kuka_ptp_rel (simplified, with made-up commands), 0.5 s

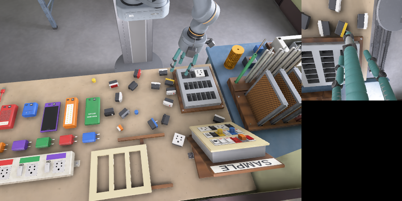R joints -46 29 30 97 -28 66 53, 531 177 82, -1 -16 -99, -74 -67 11, 66. Torso joints 639. Base. Camera 1080 -36 773, -49 7 -87, 13 99 1

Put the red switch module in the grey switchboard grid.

PTP_REL {A1 12.14, A2 5.50, A3 -7.52, A4 17.48, A5 4.06, A6 -13.71, A7 -31.81}
